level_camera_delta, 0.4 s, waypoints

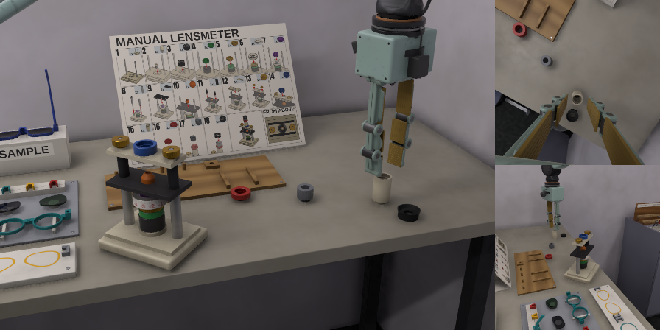R 256 452 999, 0 100 0, 79 0 61, 53. Base. Camera 547, 0 42 91, 100 1 0

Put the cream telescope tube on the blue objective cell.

R499537500500500500500 B500500500
